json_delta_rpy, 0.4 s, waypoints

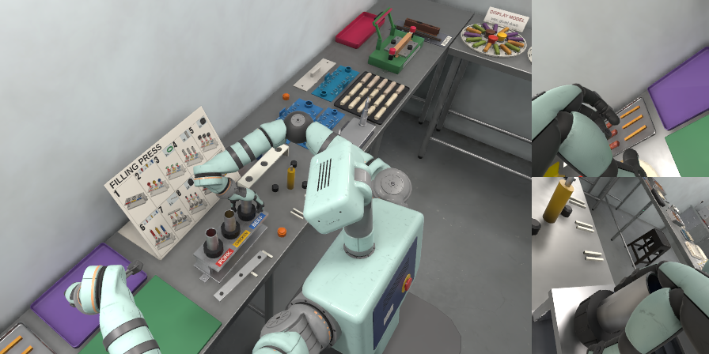R 458 -78 118, -1 -2 -100, -79 -62 2, 60, tips 12 3 104, 20 76 106, 5 76 106. L 452 440 334, 0 0 -100, -97 -26 0, 21, tips 14 -16 90, 14 -62 92, 5 -37 63. Base. Camera -70 550 1181, 39 -54 -75, -81 -59 0

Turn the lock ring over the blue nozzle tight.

{"right": {"position": {"x": 0.3, "y": -0.9, "z": -0.8}, "rotation": {"roll": -0.2, "pitch": 0.1, "yaw": 49.0}, "thumb": {"thumb_x": 0.2, "thumb_y": 0.0, "thumb_z": 0.0}, "index": {"index_x": 0.0, "index_y": 0.1, "index_z": 0.0}, "middle": {"middle_x": 0.0, "middle_y": 0.1, "middle_z": 0.0}}, "left": {"position": {"x": 0.0, "y": -0.6, "z": 0.2}, "rotation": {"roll": 0.1, "pitch": 0.0, "yaw": 0.0}, "thumb": {"thumb_x": 0.0, "thumb_y": -0.2, "thumb_z": 0.8}, "middle": {"middle_x": 0.0, "middle_y": 0.0, "middle_z": 0.1}}, "base": {"forward": 0.1, "left": 0.0, "turn_left": 0.0}}
